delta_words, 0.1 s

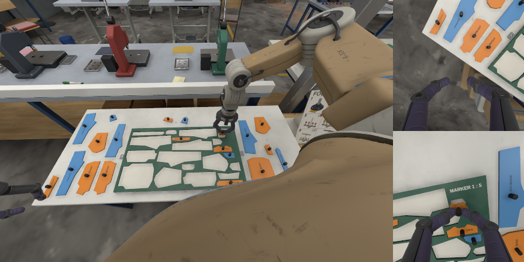R 134 546 368, 2 100 2, 98 -2 -20, 7, tips 0 -12 146, 0 12 146. L -467 418 35, 0 100 0, 78 0 63, 33, tips 0 25 146, 0 -25 147. Base. Head -28 56. Camera 601, 0 83 56, 100 0 0

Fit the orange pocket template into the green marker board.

R left 2 down 16 ccw 1 close 7t500511495i500485493 L right 0 tipaway 0t500500500i500500500 B500500500
